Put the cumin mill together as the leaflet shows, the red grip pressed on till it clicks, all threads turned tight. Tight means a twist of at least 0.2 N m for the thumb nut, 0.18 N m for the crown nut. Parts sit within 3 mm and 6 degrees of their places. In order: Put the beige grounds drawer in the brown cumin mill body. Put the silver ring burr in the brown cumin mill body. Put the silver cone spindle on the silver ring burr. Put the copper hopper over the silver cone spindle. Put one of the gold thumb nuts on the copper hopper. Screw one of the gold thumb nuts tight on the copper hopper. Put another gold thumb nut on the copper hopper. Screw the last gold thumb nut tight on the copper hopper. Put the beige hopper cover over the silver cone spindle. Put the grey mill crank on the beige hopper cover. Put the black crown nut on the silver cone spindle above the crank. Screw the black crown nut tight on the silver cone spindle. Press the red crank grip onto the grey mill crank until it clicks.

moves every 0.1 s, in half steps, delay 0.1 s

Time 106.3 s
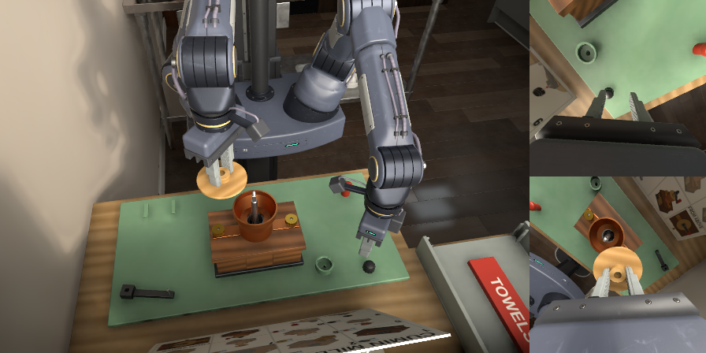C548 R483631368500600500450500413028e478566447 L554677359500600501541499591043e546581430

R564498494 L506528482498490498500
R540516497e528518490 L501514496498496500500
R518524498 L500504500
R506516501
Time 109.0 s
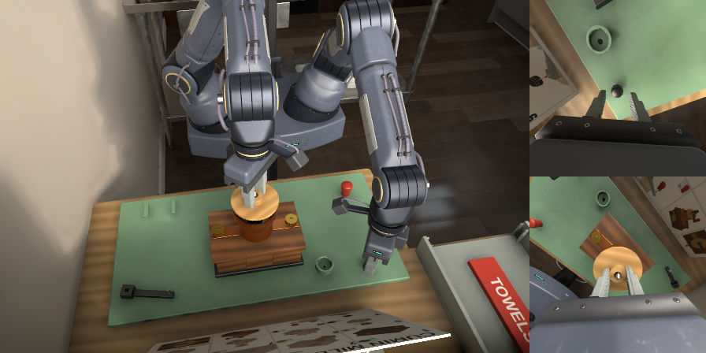C548 R496646367500600500450500413028e488572443 L556681355500600500535500594043e546588425

hold
R498506502
R498516502
R500520502
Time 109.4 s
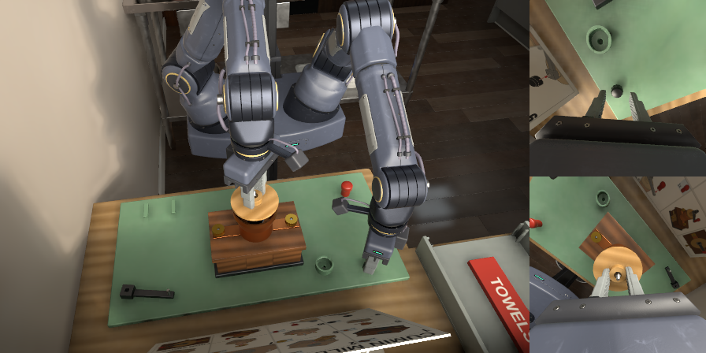C548 R495646367500600500450500413028e488572443 L556681355500600500535500594043e546588425

R500516502
R498508502
hold
hold
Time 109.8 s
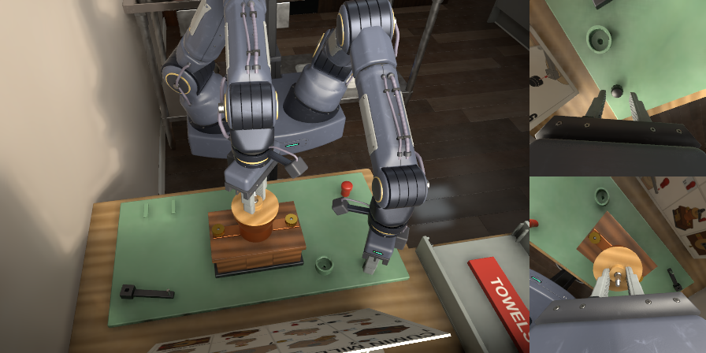C548 R495650367500600500450500413028e489572443 L556681355500600500535500594043e546588425

hold
R500500502500500500516
hold
hold
hold
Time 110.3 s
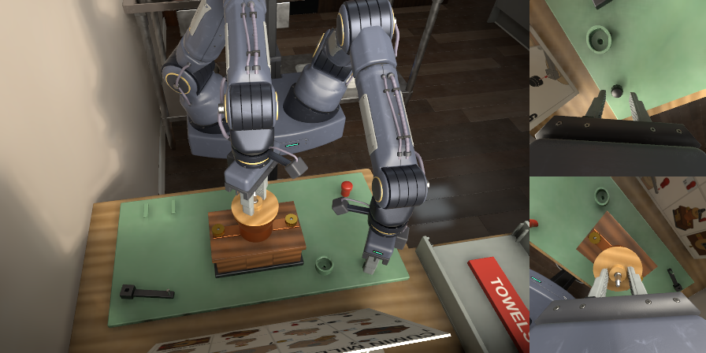C548 R496650367500600500450500413042e489572443 L556681355500600500535500594043e546588425

hold
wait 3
R490478502498498500496
R478460503498496500500
R450464505500492500500
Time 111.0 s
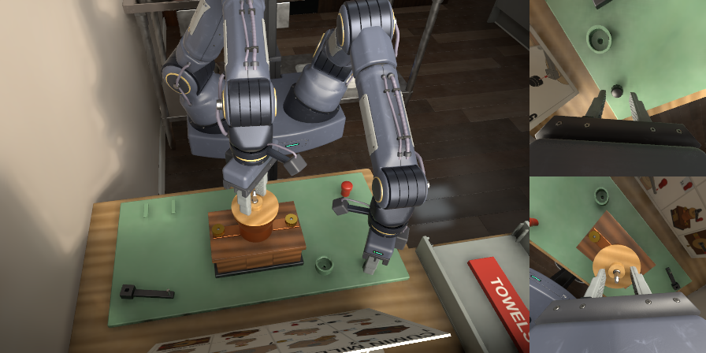C548 R494647367500600500451500413044e488572443 L556681355500600500535500594043e546588425

R421478505500486500500
R402500499500482500500
R398522494500480500500
R399536485500480500500e464502465
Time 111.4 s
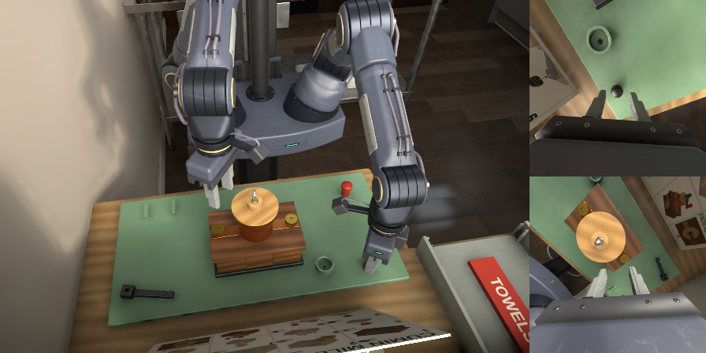C548 R477645366500600500461500408040e479567444 L556681355500600500535500594043e546588425

R403542478500482500500
R412548470500482500500
R412552464500482500500
R419554458500482502500
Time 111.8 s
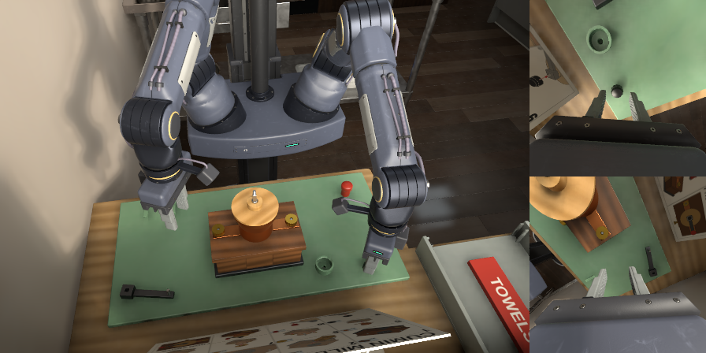C548 R456655360500600500475500403040e471569434 L556681355500600500535500594043e546588425

R424558453498482502500
R431562447498484500500
R435564445500484500500
R443566445500486500500
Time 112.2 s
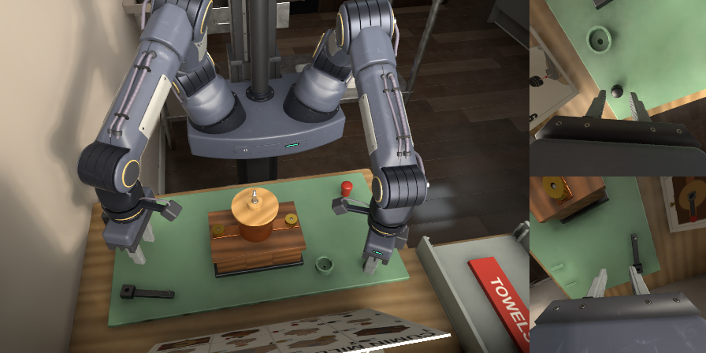C548 R440668349500600501487500401040e464577420 L556681355500600500535500594043e546588425

R454562451498488498500
R470550468498492500500
R484536483498496500500
R496518493
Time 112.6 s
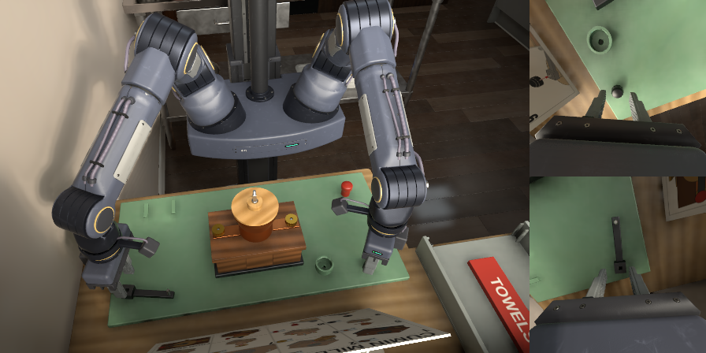C548 R431681339500600501495501400040e457589407 L556681355500600500535500594043e546588425

hold
hold
hold
hold
hold
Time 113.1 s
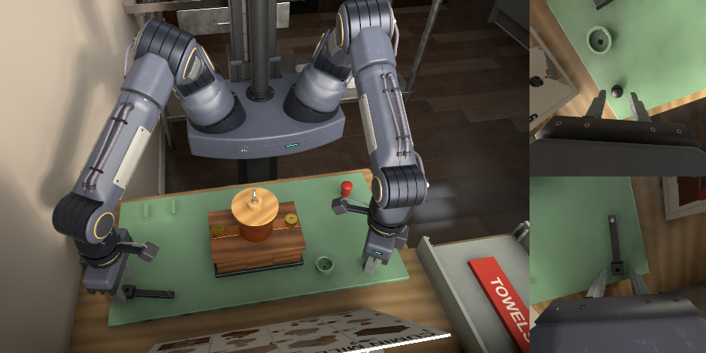C548 R431683339500600500495500400040e456590405 L556681355500600500535500594043e546588425

hold
R503498503
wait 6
R500508500
R500520500
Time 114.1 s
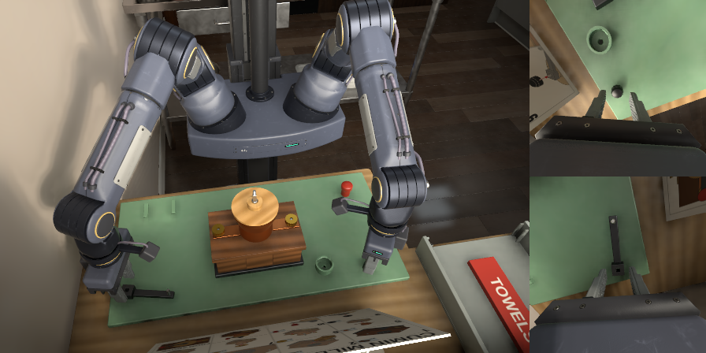C548 R431683339500600500495500400040e457590405 L556681355500600500535500594043e546588425

R500524502
R500520502
hold
hold
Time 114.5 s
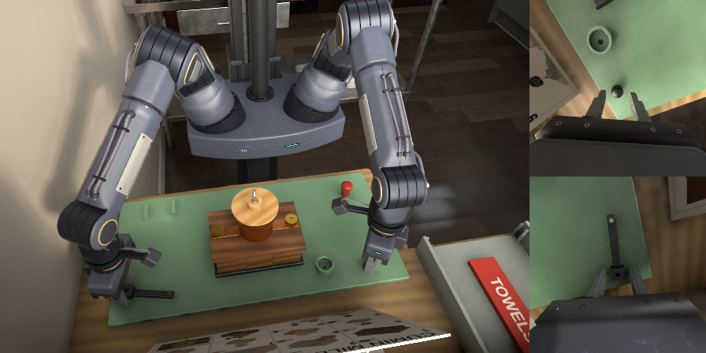C548 R431687339500600500495500400040e457592404 L556681355500600500535500594043e546588425

R500498502500500500460
hold
hold
hold
hold
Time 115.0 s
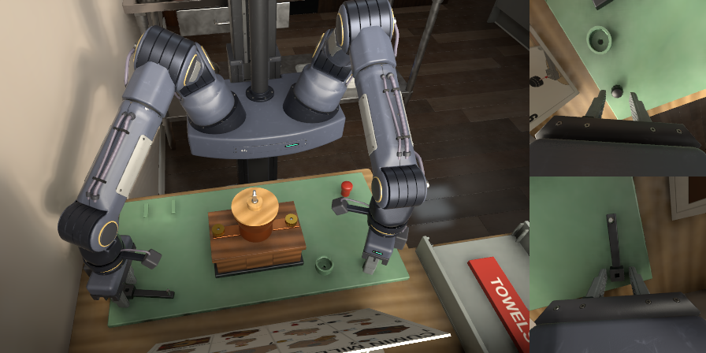C548 R431688338500600500495500400036e457593404 L556681355500600500535500594043e546588425

hold
hold
hold
R503478505500494500500
R510454508500484500500
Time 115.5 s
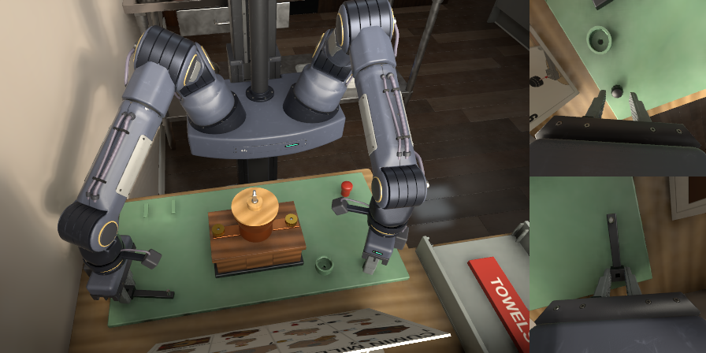C548 R431688338500600500495500400023e456593404 L556681355500600500535500594043e546588425

R525436513500466500500
R538430516500446500500
R545432521500434500500e510460537
R548440522500430500500
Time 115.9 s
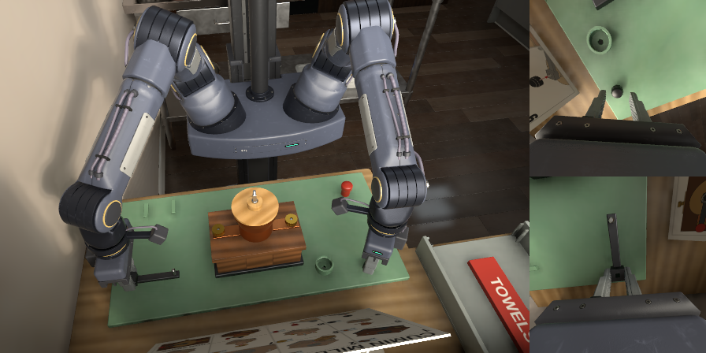C548 R436676341500600500521500402023e457585410 L556681355500600500535500594043e546588425

R552442521500426500500
R550446524500428500500
R550448524500426500500
R552448523500424500500
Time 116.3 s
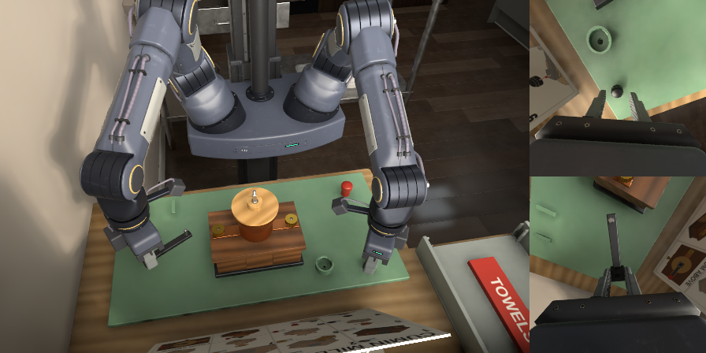C548 R446663345500600500569500428023e457576418 L556681355500600500535500594043e546588425

R552450523502424500500
R552452523502424500500
R552454523500422500500
R553456525500422500500
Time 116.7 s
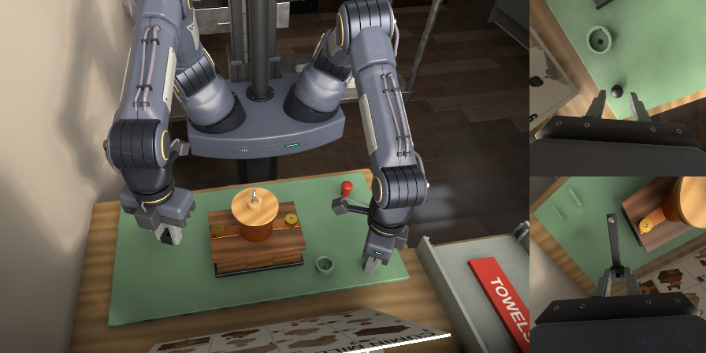C548 R458653350500600500598500479023e455571426 L556681355500600500535500594043e546588425

R553456525500422500500
R552458523500424500500
R555460525502422500500e503492512
R555460525502420500500e504494509
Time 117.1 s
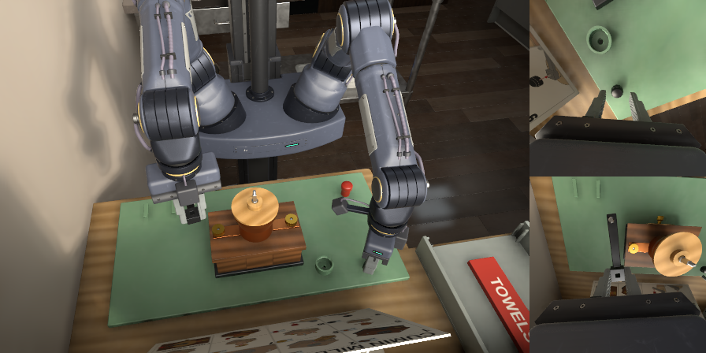C548 R469643355500600499593501537023e453567431 L556681355500600500535500594043e546588425

R555460525500418500500e502496508
R552464523500420500500e501498506
R555466525500418500500e505498503
R555470525500420500500
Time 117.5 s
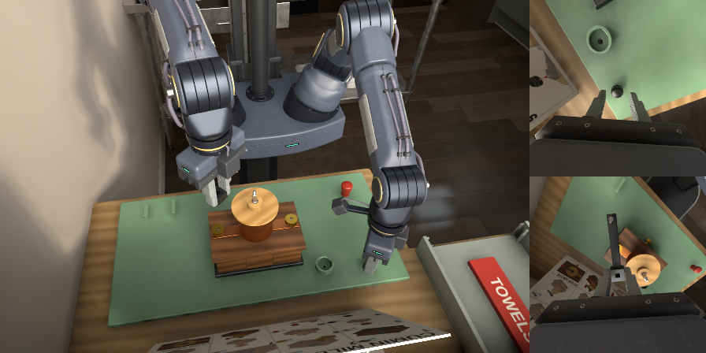C548 R481635360500600500553500585023e454566433 L556681355500600500535500594043e546588425

R553476525500422500500
R548482524502428500500
R534496517502448500500
R521508512500468500500
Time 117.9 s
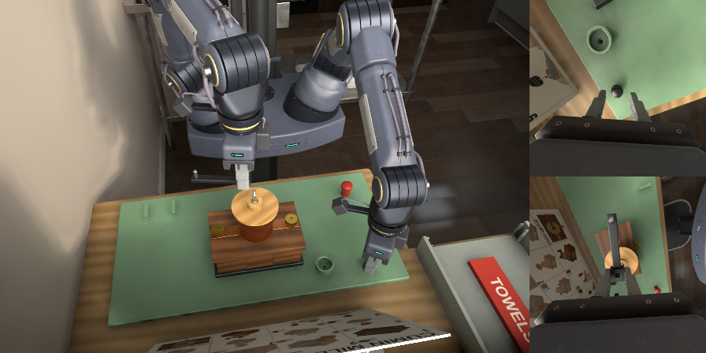C548 R493630365500600500498500600023e454566434 L556681355500600500535500594043e546588425

R510508506500486500500
hold
hold
hold
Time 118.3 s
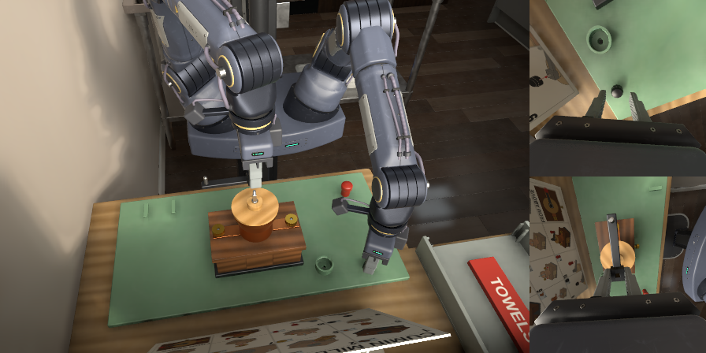C548 R496632367500600501483499599023e455566433 L556681355500600500535500594043e546588425

hold
R498498502
R497500503
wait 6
R500512502
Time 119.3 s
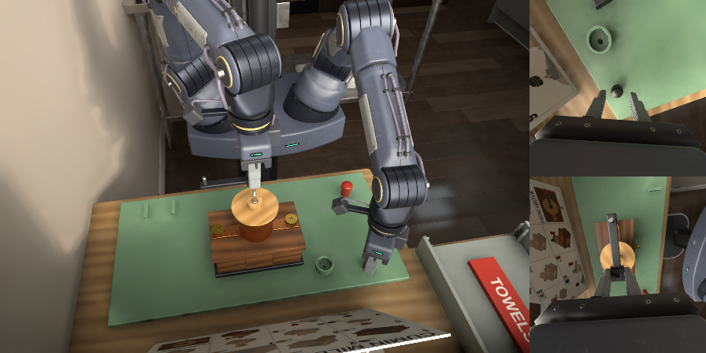C548 R495632367500600501483499599023e455566433 L556681355500600500535500594043e546588425

R503528503
R501532504
R500528502
R498522502
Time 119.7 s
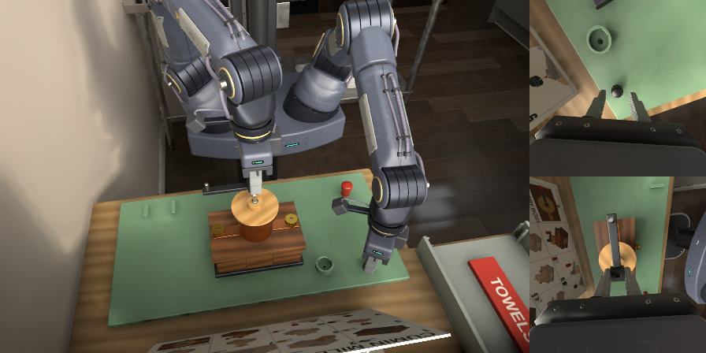C548 R496637367500600501483499599023e455566433 L556681355500600500535500594043e546588425

R498518502
hold
R500500502
hold
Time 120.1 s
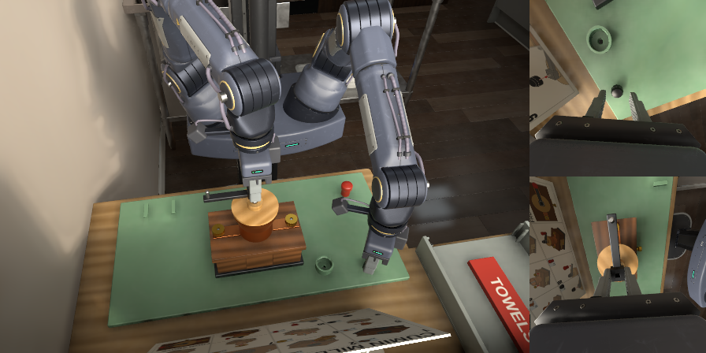C548 R495641367500600501483499599023e455567432 L556681355500600500535500594043e546588425

R501498504
R501500504
R498506502
R498514502
R500518502
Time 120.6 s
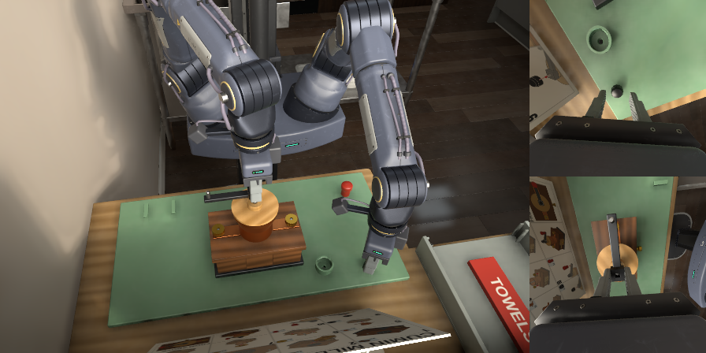C548 R496642367500600501483499599023e455567432 L556681355500600500535500594043e546588425

R500516502
R498510502
hold
hold
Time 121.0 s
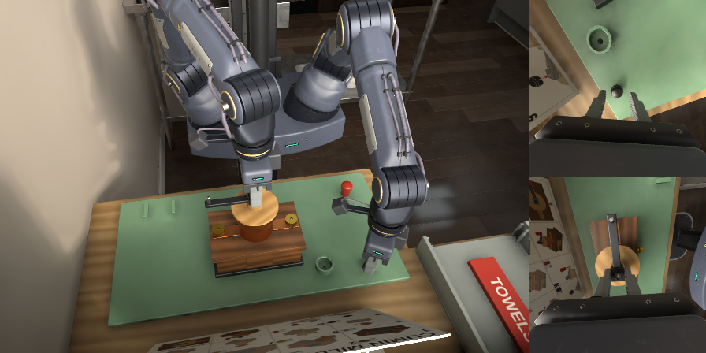C548 R496645367500600501483499599023e455567431 L556681355500600500535500594043e546588425

R500498502500500500515
hold
hold
hold
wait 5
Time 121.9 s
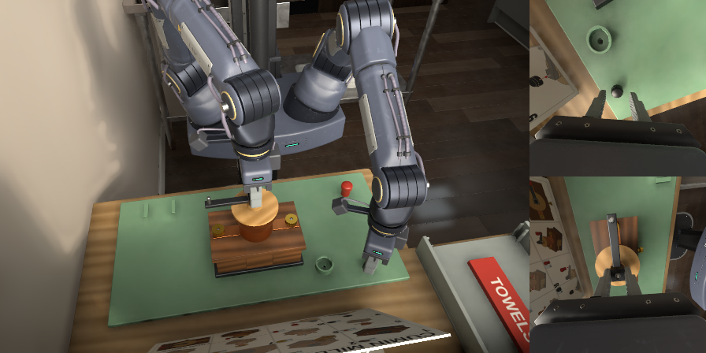C548 R496645367500600501483499599030e455567431 L556681355500600500535500594043e546588425

hold
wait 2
R492480502500500492500 L500512500
R484464500502500481503 L500526500e491518488
R464462494506498462500 L500530500
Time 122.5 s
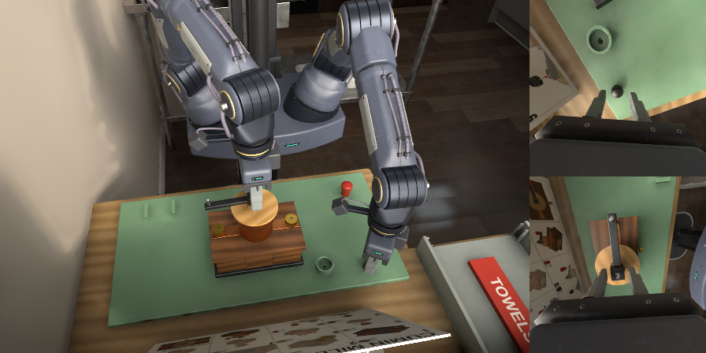C548 R495644367502600501483500599038e454567432 L556682355500600500535500594043e546588424

R447472491510498445500 L498524500
R436488489511498436500 L498512502
R439504491511498436500
R452518494509498447500 L500498502
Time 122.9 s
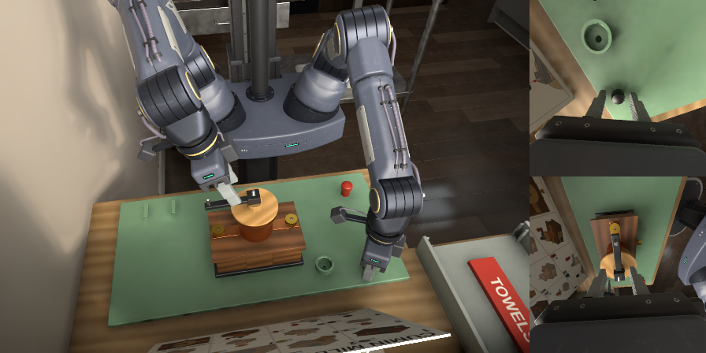C548 R485638364538592508482499598041e437567433 L556688354500600500535500594043e545591423

R466530495506500462500e470522474
R483538498502500481500
R496536501501500496460
R503522503
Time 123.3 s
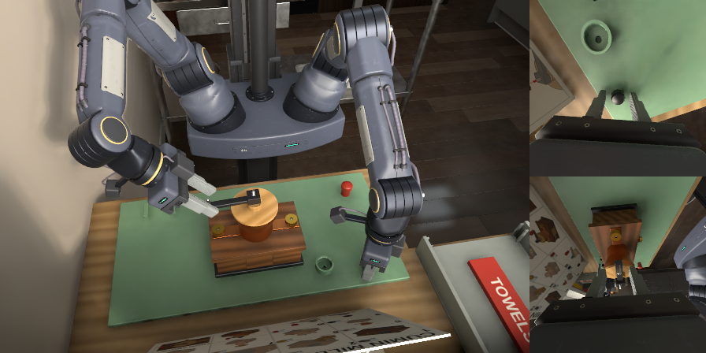C548 R477645363563577512481500598041e429571429 L556688354500600500535500594043e545591423

hold
hold
hold
R500498502
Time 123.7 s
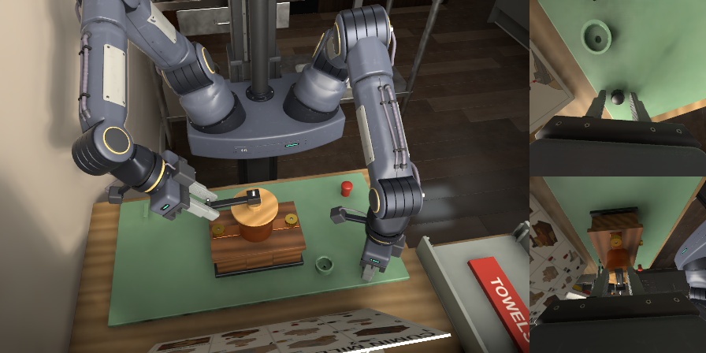C548 R477648363563577512481500598024e429572427 L556688354500600500535500594043e545591423

hold
hold
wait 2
R500494502497500507500 L500498502500500500460
R500490502496500511500 L500498502500500500460
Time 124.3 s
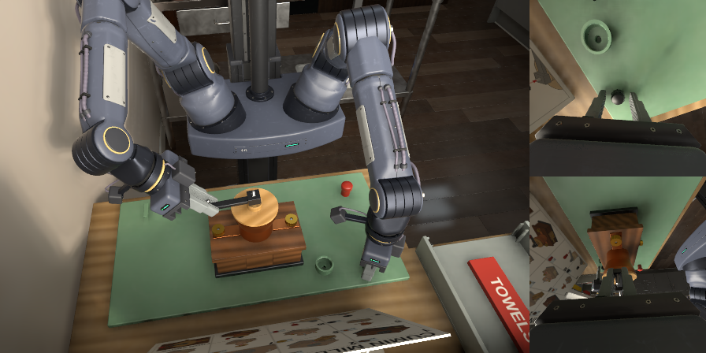C548 R477648363563577513481499598013e429572427 L556688354500600500535500594043e545591423

L500500502500500500460
R500496502500500502500 L500500502
L500498502500500500473
hold
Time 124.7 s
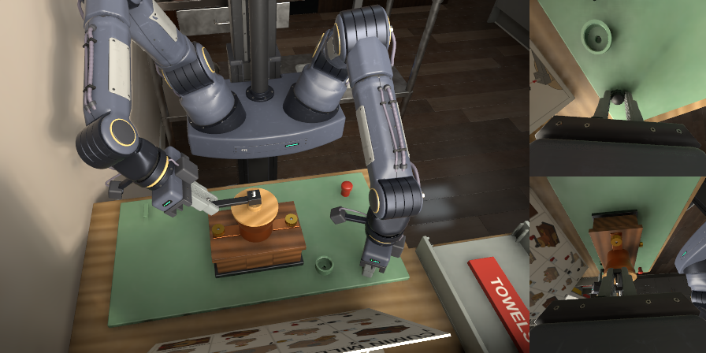C548 R477647363559580511481500598013e431571429 L556688354500600500535500594024e545591422

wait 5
R503498503
hold
hold
hold
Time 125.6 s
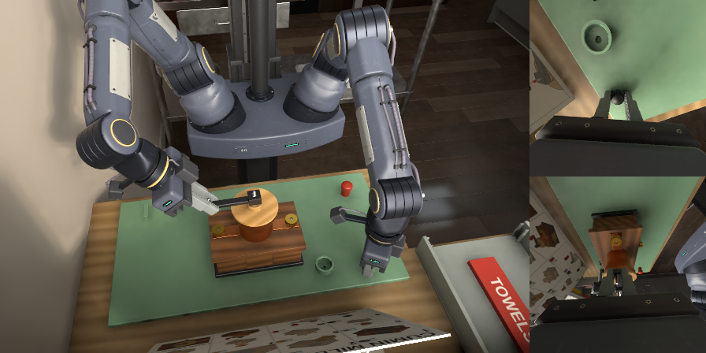C548 R477647363559580512481500598013e431571429 L556688354500600500535500594024e545591422

L497478503500498500500
L491454504500492500500
L475434508500480500500
L459422511500470500500
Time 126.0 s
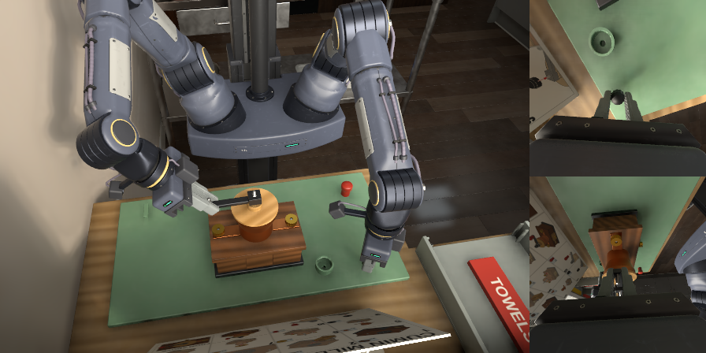C548 R477647363559580512481500598013e431571429 L554681355500600500530500595024e544589424

L448420513500462500500
L442422515500456500500
L438428516500454500500
L438430516500454500500
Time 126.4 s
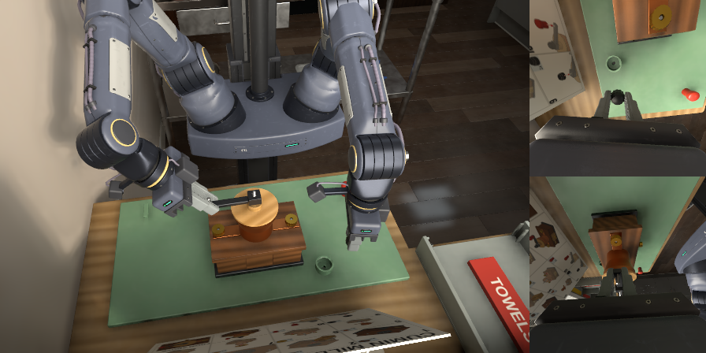C548 R477647363559580512481500598013e431571429 L542664357500600500500500600024e537582431

L438434516500454500500
L434436516500450500500
L434440516500450500500
L432438517500450500500
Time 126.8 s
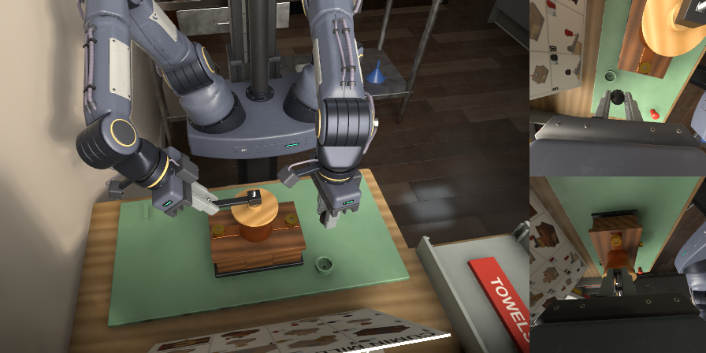C548 R477647363559580512481500598013e431571429 L528650360500600500464500593024e529578437

L434442516500450500500
L432446515500448500500
L430446517500446500500
L428450518500446502500
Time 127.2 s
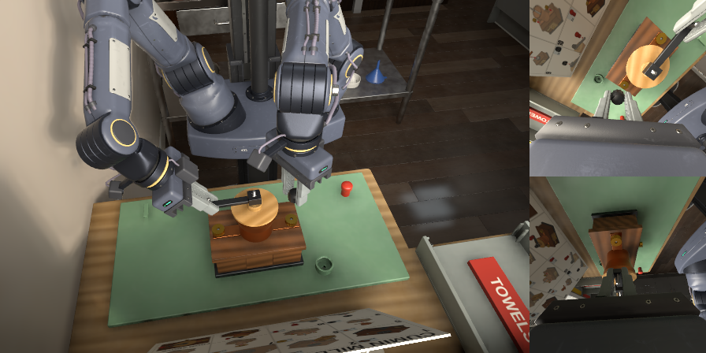C548 R477647363559580512481500598013e431571428 L512637363501600500431500573024e521578441

L432458517500448502500
L438468516500452500500
L456488514500464500500
L474504510500478500500
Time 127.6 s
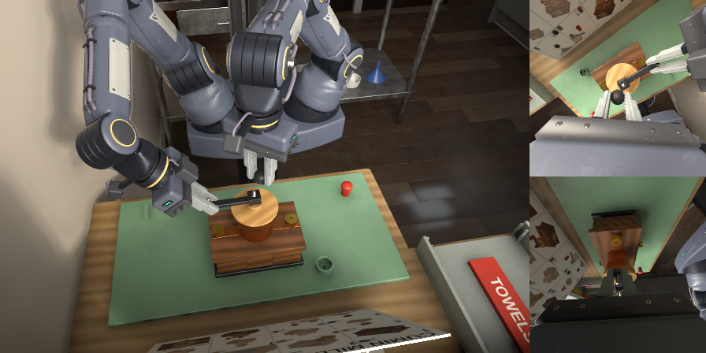C548 R477647363559580512481500598013e431571428 L497629366500600500410500543024e515580442

L489508505500490500500
hold
hold
hold
hold
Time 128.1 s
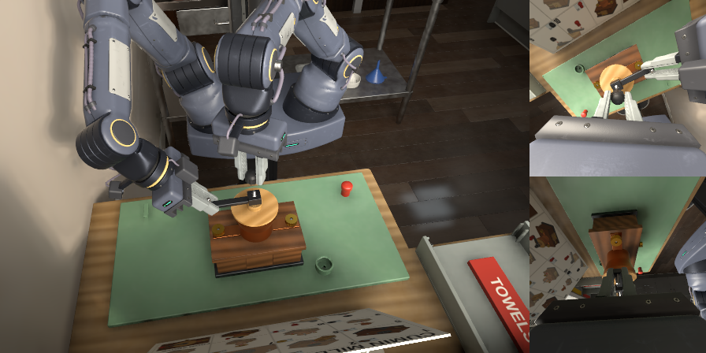C548 R477647363559580512481500598013e431571428 L495631366500600500407500536024e512582442

hold
L503498503
hold
L503498503
L503498503
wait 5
L505514503
L505530503
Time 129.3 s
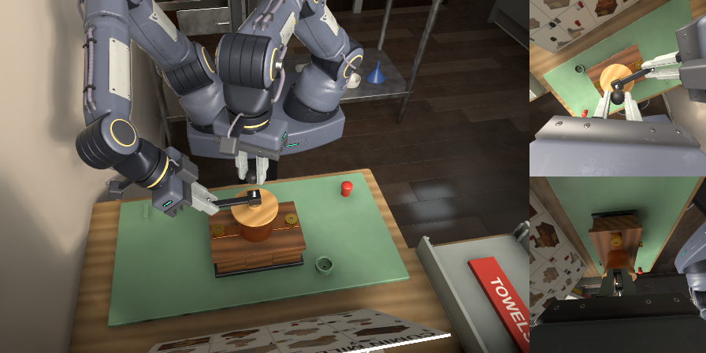C548 R477647363559580512481500598013e431571428 L495631366500600500407500536024e512581442

L503536503
L503532503
L502526502
L500520502
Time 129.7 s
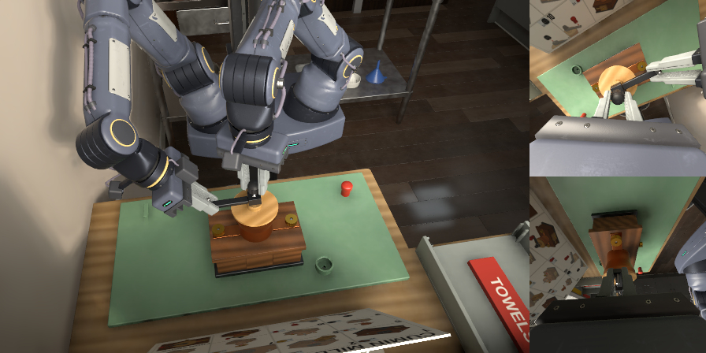C548 R477647363559580512481500598013e431571428 L496639366500600500407500536024e511581443

L501512504
hold
hold
hold
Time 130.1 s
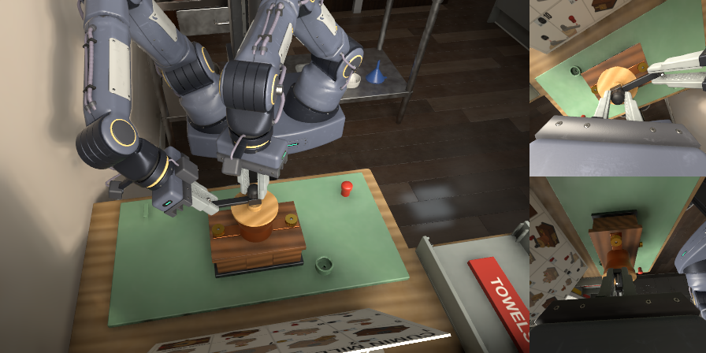C548 R477647363559580512481500598013e431571428 L495641366500600500407500536024e511581444

L502500502500546502500
L503500503500594502500e513496493
L503500503500610500500
L501500504500614500500
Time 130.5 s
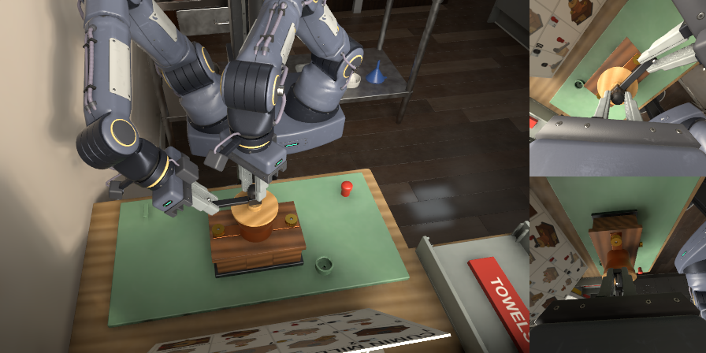C548 R477647363559580512481500598013e431571428 L495641366500600500432500573024e512581443

L501500504500614500500
L503500503500612500500
L503500503500614500500
L503500503500614500500
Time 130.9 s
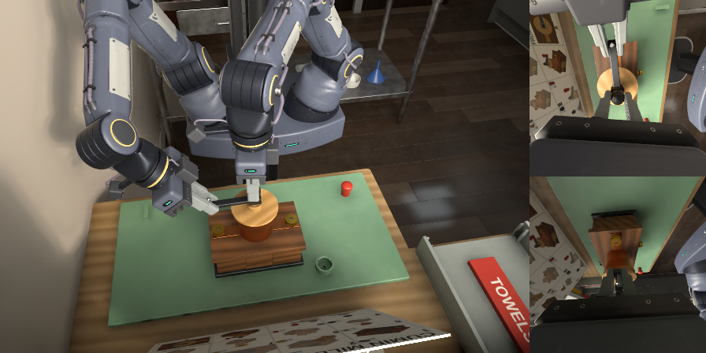C548 R477647363559580512481500598013e431571428 L495641367501600500510500599024e517579442

L503500503500614500500
L503500503502614500500
L503500503502612500500
L503500503500614500500
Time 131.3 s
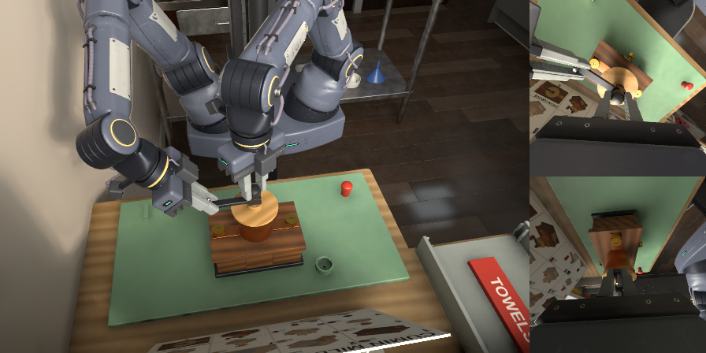C548 R477647363559580512481500598013e431571428 L495641367501600500582500557024e522578441

L505500503500612500500
L505500503502610500500
L503500503502610500500e514504489
L503500503500612500500
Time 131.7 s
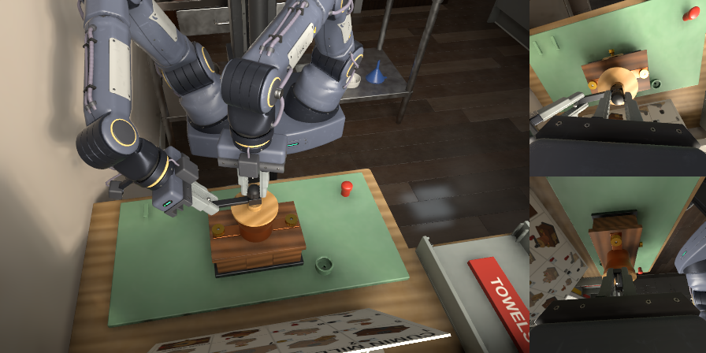C548 R477647363559580512481500598013e431571428 L496641367500600500597500476024e527577439

L503500503500612500500
L504500501500610500500
L502500502500612500500
L502500502500612500500
